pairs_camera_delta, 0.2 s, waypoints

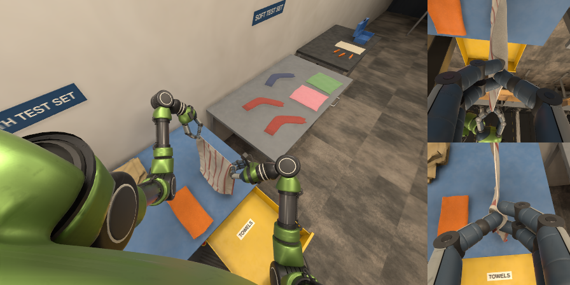R 89 110 702, -47 -2 88, 73 -57 37, 0, tips 0 -4 141, 12 8 145, -12 4 144. L -80 -34 801, 37 80 48, 72 -57 40, 0, tips 0 3 142, 12 -5 144, -12 -3 144. Base. Head 20 55. Camera 1823, 0 -57 -82

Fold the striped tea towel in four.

R: position x=-1 y=-1 z=-3 rotation rx=+0.0 ry=+0.0 rz=+0.2 thumb thumb_x=+0 thumb_y=+20 thumb_z=-13 index index_x=+0 index_y=-20 index_z=-11 middle middle_x=+0 middle_y=-16 middle_z=-8 | L: position x=+0 y=+0 z=-2 rotation rx=-0.2 ry=+0.1 rz=+0.0 thumb thumb_x=+0 thumb_y=-21 thumb_z=-14 index index_x=+0 index_y=+17 index_z=-9 middle middle_x=+0 middle_y=+16 middle_z=-9 | base forward=+0 left=+0 turn_left=+0.0
